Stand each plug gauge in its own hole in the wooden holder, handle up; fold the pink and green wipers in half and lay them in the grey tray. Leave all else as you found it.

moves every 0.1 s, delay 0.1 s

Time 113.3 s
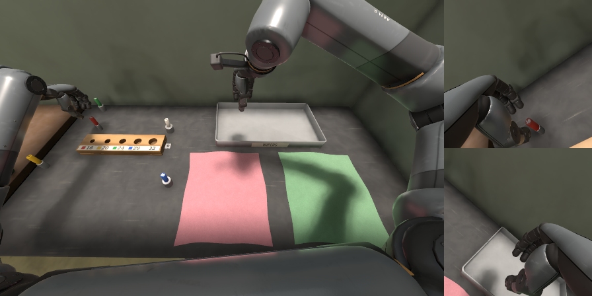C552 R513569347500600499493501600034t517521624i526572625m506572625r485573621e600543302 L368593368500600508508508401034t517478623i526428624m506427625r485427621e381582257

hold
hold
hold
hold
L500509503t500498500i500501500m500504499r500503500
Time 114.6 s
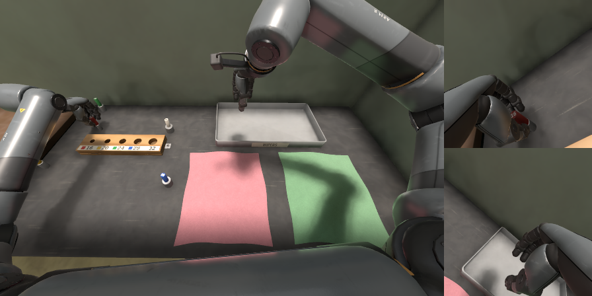C552 R513569347500600499493501600034t517521624i526572625m506572625r485573621e600543302 L368607370499600508508508401020t517472624i525436625m506436624r486438621e383586257

Li499505500m500505500r500505500
Lt500495500i499506500r500506500
Lt500495500i499506500m500505500r500506500
Lt500500499i500501500m500505500r500505500
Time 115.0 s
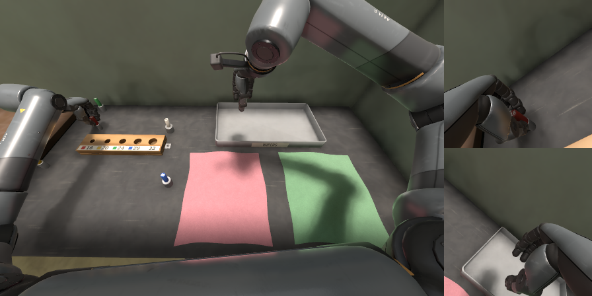C552 R513569347500600499493501600034t517521624i526572625m506572625r485573621e600543302 L368607370499600509508509401010t517468624i524442626m506442624r487445621e383586257

Lt500501499i500500499m500505500
Lm500502500
Lt501490498i499507498m500500499r500502500
L500499500t501486497i499509498
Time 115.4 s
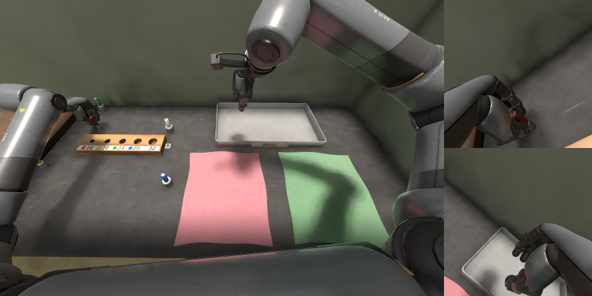C552 R513569347500600499493501600034t517521624i526572625m506572625r485573621e600543302 L368607370499600509508509401009t517469623i524442625m506445625r487448621e383586257

L501492499t501488498i499508498
L501484497t501489498i499509498m500502499
L503478488t502488497i499510497m500504499
L506477478t503487496m500504498
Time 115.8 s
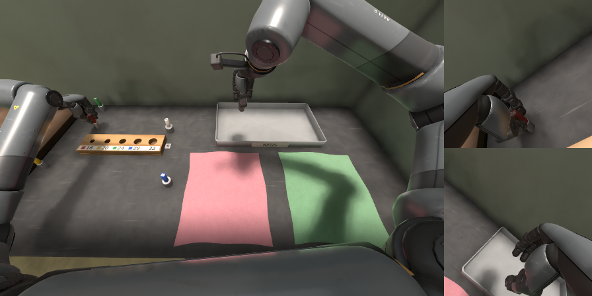C552 R513569347500600499493501600034t517521624i526572625m506572625r485573621e600543302 L368603369500600509508509401007t516466624i524443626m506443624r487450621e383585257

L509482467t503486495i499511495
L511488460t503484495i499512495m500504498
L511491460
L510493465
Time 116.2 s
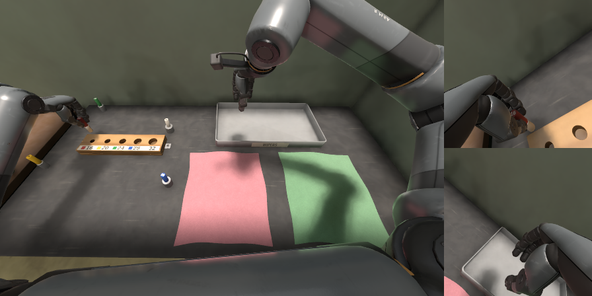C552 R513569347500600499493501600034t517521624i526572625m506572625r485573621e600543302 L372595354499600509507509401006t516466624i524443625m506444624r487450621e380586246

L507499476t504484495
L504505487
hold
L500501499
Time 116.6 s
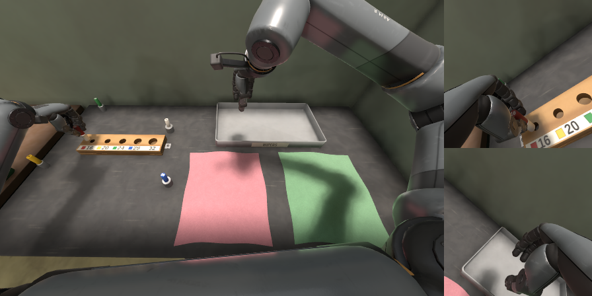C552 R513569347500600499493501600034t517521624i526572625m506572625r485573621e600543302 L375596345499600509507509401006t516466624i524443625m506444624r487450621e380588236

hold
hold
L501502504
L501503508
L500502506
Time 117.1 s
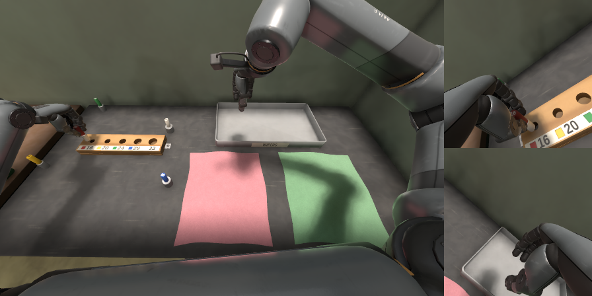C552 R513569347500600499493501600034t517521624i526572625m506572625r485573621e600543302 L375596346499600508507509401006t516466624i524443625m506444624r487450621e380588236

hold
hold
hold
hold
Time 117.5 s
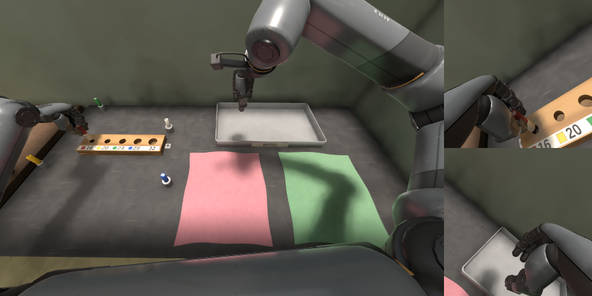C552 R513569347500600499493501600034t517521624i526572625m506572625r485573621e600543302 L375597347499600508507508401006t516466624i524443625m506444624r487450621e380588237

L501502500
L502504499
L502505499
L501505499
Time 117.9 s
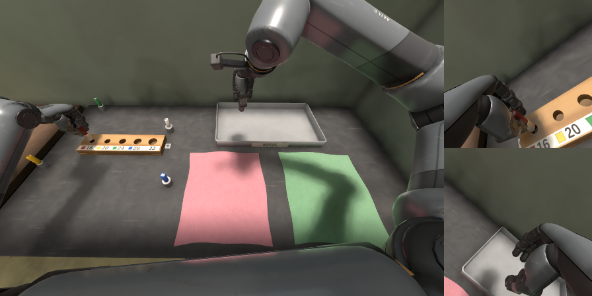C552 R513569347500600499493501600034t517521624i526572625m506572625r485573621e600543302 L375598347499600509507509401006t516466624i524443625m506444624r487450621e381588237

L500505501
L499506502
L499507502
L500509500
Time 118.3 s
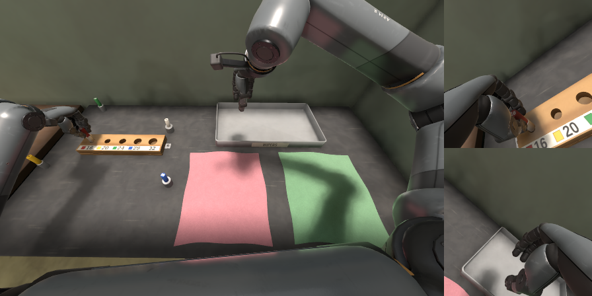C552 R513569347500600499493501600034t517521624i526572625m506572625r485573621e600543302 L375601347499600508507508401006t516466624i524443625m506444624r487450621e381590236

L500511499
L500511500t505484495i499513495
L500507500
hold
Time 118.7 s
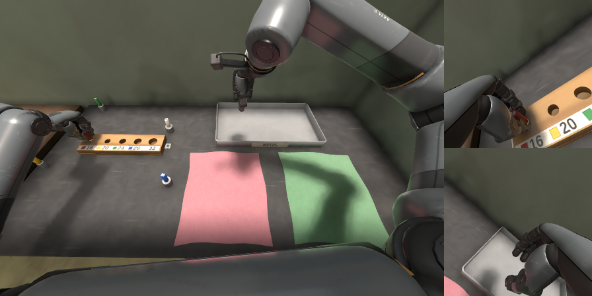C552 R513569347500600499493501600034t517521624i526572625m506572625r485573621e600543302 L375605347499600509507509401006t516466624i524443625m506444624r487450621e382591235

hold
Lt503488496i499510496m500502499
Lt501496499i500503499m500501500
Lt500501500i500499500m500499500r500499500
Lt500501500i500499500m500498500r500498500
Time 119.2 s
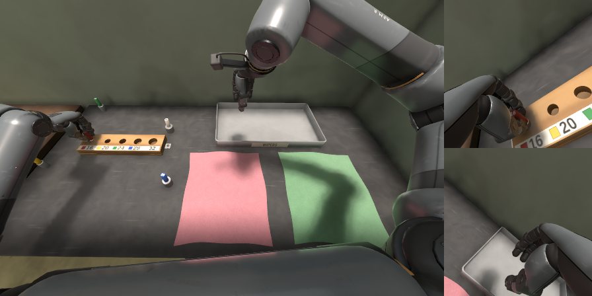C552 R513569347500600499493501600034t517521624i526572625m506572625r485573621e599543302 L375605347499600509507509401007t516467624i524443625m506444624r487450621e382591235

Lt500502500i500498500m500498500r500497500
Lt500502500i500498500m500497500r500497500
Lt500503500i500497500m500497500r500497500
hold
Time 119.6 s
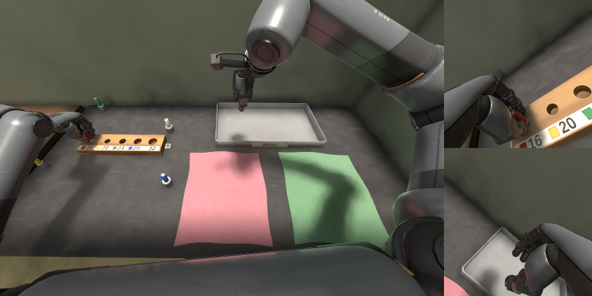C552 R513569347500600499493501600034t517521624i526572625m506572625r485573621e600543302 L375605347499600508507508401012t516469624i525440625m506441624r487447621e382591235

Lt501500500i500497500m500498500r500496500
Lt501498500r499492500
Li500499499
hold
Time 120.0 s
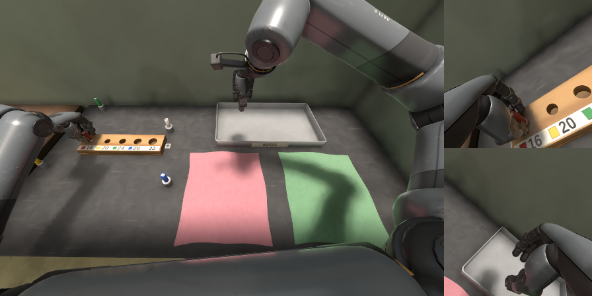C552 R513569347500600499493501600034t517521624i526572625m506572625r485573621e600543302 L375605347499600508507508401015t517469624i525437625m506439624r486440621e382591235

hold
L500490500t500501500i500498500m500498500r500498500
L498479499t500507499i501493500m500492500r499492500
L492473493t500510499i501491500m500490500r499491500
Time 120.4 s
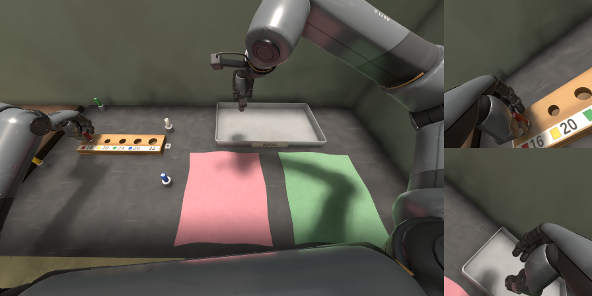C552 R513569347500600499493501600034t517521624i526572625m506572625r485573621e600543302 L375602347499600509507509401016t517469624i525437624m506438624r486437621e382591235

L483473486t500508500r499492500
L472483476
L463495468
L459500465m500499500
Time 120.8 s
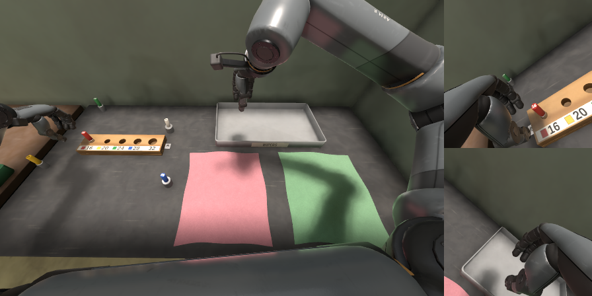C552 R513569347499600499493501600034t517521624i526572625m506572625r485573621e599543302 L366593339499600509507509401034t517478624i526428624m506429624r485428621e380587233

L459500466
L461500468
L465501471
L476504479
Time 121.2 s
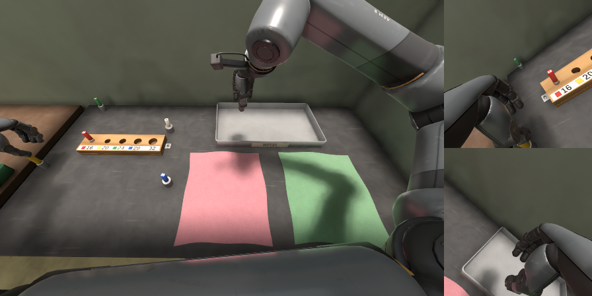C552 R513569347499600499493501600034t517521624i526572625m506572625r485573621e600543302 L348593325499600509507509401034t517478624i526428624m506428624r485428621e381588224

L487507488
L495505496
hold
hold
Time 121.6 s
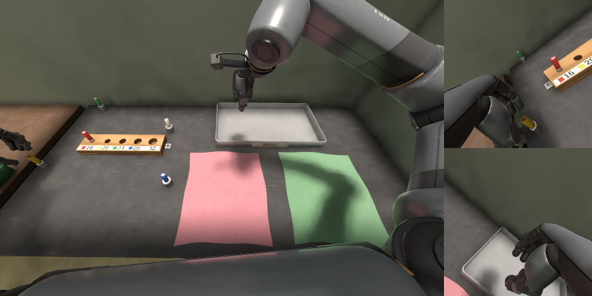C552 R513569347500600499493501600034t517521624i526572625m506572625r485573621e600543302 L343596320499600509507509401034t517478624i526428624m506428624r485428621e382588221

hold
L498505505t500497500i500502500m500502500r500503500
L496511510i500501500m500500501r500505500
L497516509t501492499i500503500m500502500
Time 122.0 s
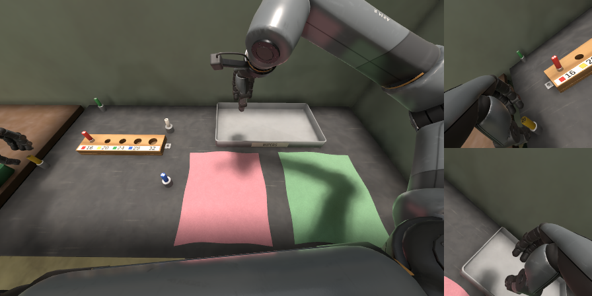C552 R513569347500600499493501600034t517521624i526572625m506572625r485573621e600543302 L342598322499600508507508401031t517477624i526429624m506429624r485430621e381588223

L498519504t500496500i500503500m500504500r500504500
L500519500t500496500i500504500m500506500r500506500
L501515499t500497500i500504500m500505500
L501509500t500497500i500504500m500505500r501506500
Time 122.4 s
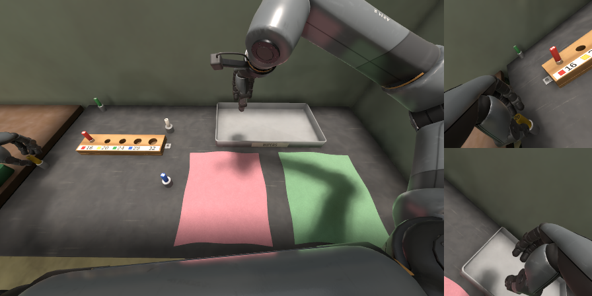C552 R513569347500600499493501600034t517521624i526572625m506572625r485573621e600543302 L342605323499600508507509401023t517472624i525433624m506433625r486435621e383590223

Lt500496500i500504500m500505500r501506500
Lt500496500i500504500m500505500r501506500
Lt500496500i500504500m500505500r501506500
Lt500496500i500504500m500505500r501506500
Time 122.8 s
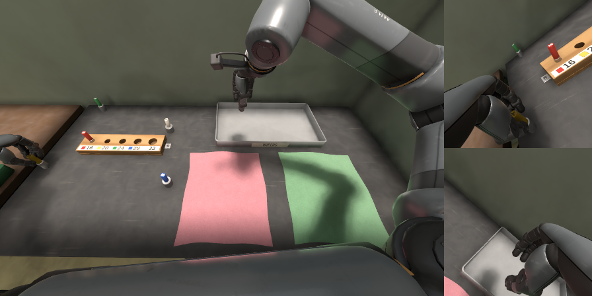C552 R513569347500600499493501600034t517521624i526572625m506572625r485573621e600543302 L342606323499600508507508401013t517468624i525437624m506439625r486442621e383591222

Lt500496500i500504500m500505500r500505500
Lt500501500i500504500m500501500
Li500505500
Lt500496499i500501500m500502499
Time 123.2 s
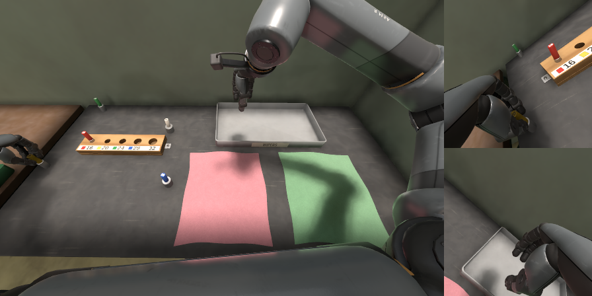C552 R513569347500600499493501600034t517521624i526572625m506572625r485573621e600543302 L342606323499600509507509401010t517467624i525441625m506442625r487448621e383591222

Lt501489497i500502499m500504499
L500499500
L500491500t501489497i500503498m500504498
L500481500t501489497i500505498m500505498
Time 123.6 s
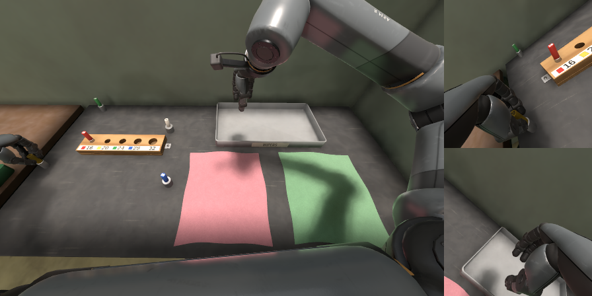C552 R513569347500600499493501600034t517521624i526572625m506572625r485573621e600543302 L342606323499600508507508401007t517465623i525441625m506442626r487448621e383591222

L500470500i500506498m500506497
L501464500t501489496
L508464504t501487496i499507498
L517469509t501486495m500507497
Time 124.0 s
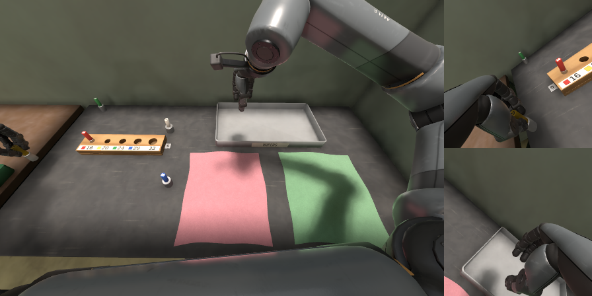C552 R513569347500600499493501600034t517521624i526572625m506572625r485573621e600543302 L342593324499600509507509401006t517464623i525442624m506442625r487448621e380587224

L529482515t501485495i499508497
L540493520
L544499522
L545499522
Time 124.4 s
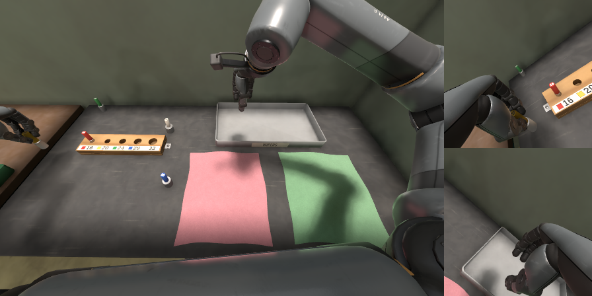C552 R513569347500600499493501600034t517521624i526572625m506572625r485573621e600543302 L359586332499600508507508401006t517464623i524442624m506442625r487448621e379585229

L544499522
L544499522
L545499523
L543502522
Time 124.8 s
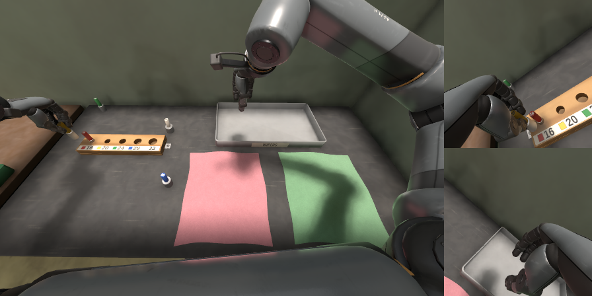C552 R513569347500600499493501600034t517521624i526572625m506572625r485573621e600543302 L376586341499600508507508401006t517464623i524442624m506442625r487448621e378584233

L533511516
L522521510
L511522505
L503518501
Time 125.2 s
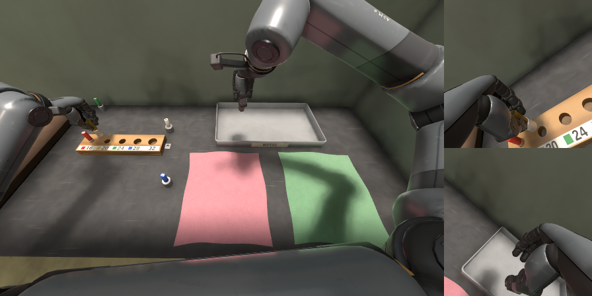C552 R513569347500600499493501600034t517521624i526572625m506572625r485573621e599543302 L389592347499600508507508401006t517464623i524442624m506442625r487448621e378585238

L500509500
hold
hold
L500500499
hold
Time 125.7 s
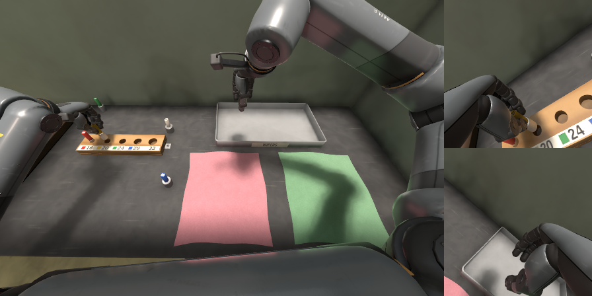C552 R513569347500600499493501600034t517521624i526572625m506572625r485573621e600543302 L389596347499600508507508401006t517464623i524442624m506442625r487448621e379587237

L500501499
L501503499
L502504498
L502505497
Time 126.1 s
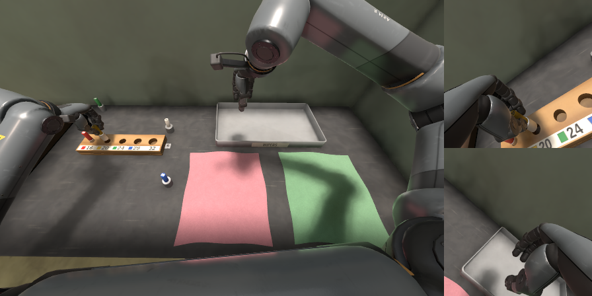C552 R513569347500600499493501600034t517521624i526572625m506572625r485573621e600543302 L389597347499600508507508401006t517464623i524442624m506442625r487448621e380587237

L500505498
L499505501e499499498
L498507502
L499508501
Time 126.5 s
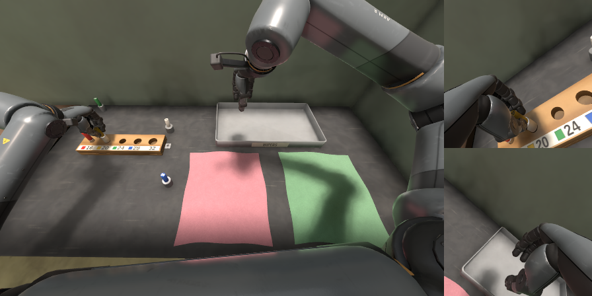C552 R513569347500600499493501600034t517521624i526572625m506572625r485573621e600543302 L389599347499600509507509401006t517464623i524442624m506442625r487448621e380587235

L501510499m500508496
L501511499
L500509500
hold
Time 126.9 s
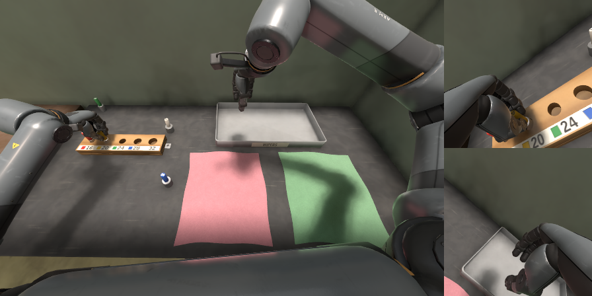C552 R513568347500600499493501600034t517521624i526572625m506572625r485573621e600543302 L389604347499600508507508401006t517464623i524442624m506442625r487448621e381589234

hold
hold
L500502500t501489497i500505499m500506498
Lt500496499i500502499m500502499
Lt500501500i500499500m500499500r500499500
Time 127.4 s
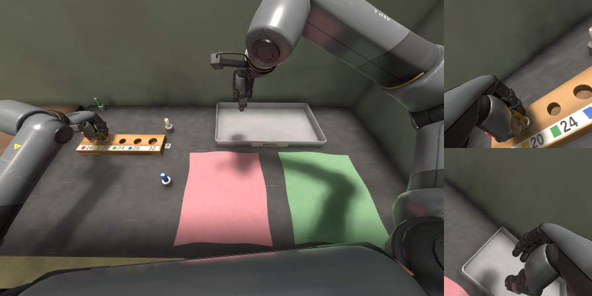C552 R513569347500600499493501600034t517521624i526572625m506572625r485573621e599543302 L389604347499600509507509401006t517464623i524442624m506442625r487448621e381589234

L499502500t500501500i500499500m500499500r500498500
Lt500502500i500498500m500498500r500497500
Lt500502500i500497500m500497500r500497500
L500500500t500503500i500496500m500496500r500497500
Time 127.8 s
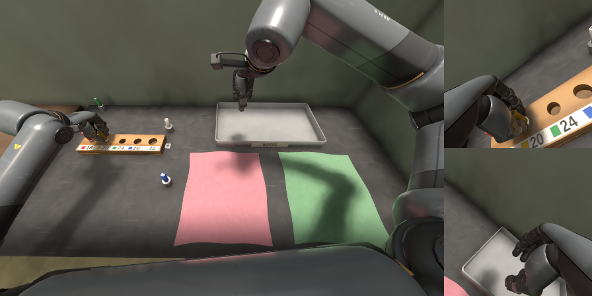C552 R513569347500600499493501600034t517521624i526572625m506572625r485573621e600543302 L389605347499600509507509401010t517467624i525441624m506441625r487447621e381589234

Lm500497500
Li500499500m500499500
Lm500499500r499495500
Lr499492500
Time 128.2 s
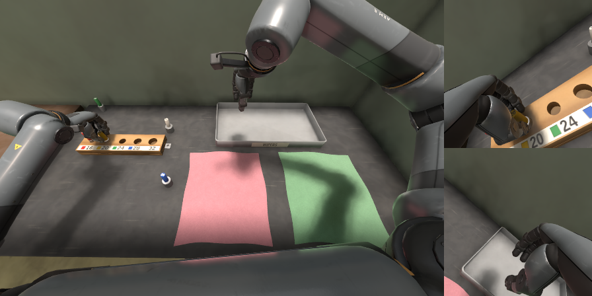C552 R513569347500600499493501600034t517521624i526572625m506572625r485573621e600543302 L389605347499600508507508401016t517469624i525437624m506437625r487444621e381589234

hold
Li500499500r500496500
hold
hold
L500490500t500505500i500495501m500495500r500495500
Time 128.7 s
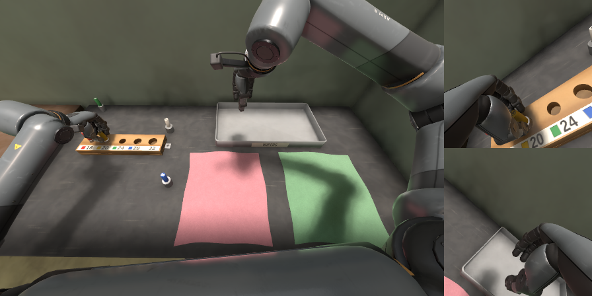C552 R513569347500600499493501600034t517521624i526572625m506572625r485573621e600543302 L389605347499600508507508401017t517470624i525437624m506436625r486436621e381589234

L500478500t500509500i501491501m500492500r499492500
L498468502i501492500
L495465507
L486475522
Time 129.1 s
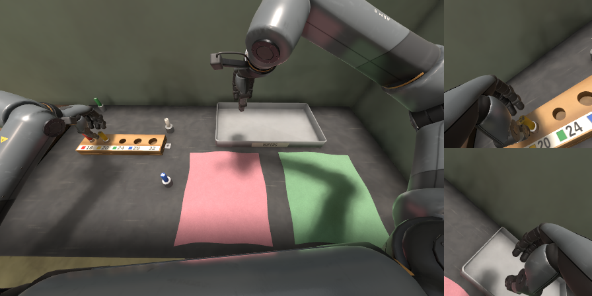C552 R513569347500600499493501600034t517521624i526572625m506572625r485573621e600543302 L389596347499600509507509401031t517477624i526429625m506430625r485429621e379586237

L476490536
L471498543
L470501544
L470500544
